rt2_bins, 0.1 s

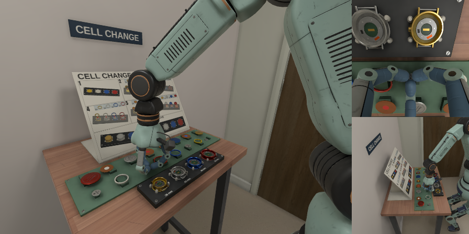R 369 158 877, 0 0 -100, 51 86 1, 7, tips 0 -11 132, 10 6 132, -9 6 132. Base. Camera 27 396 1179, 67 -67 -31, -70 -71 3

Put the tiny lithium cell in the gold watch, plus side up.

0 118 130 135 128 128 128 250 128 128 128 128 128 128 128 128 128 128 128 128
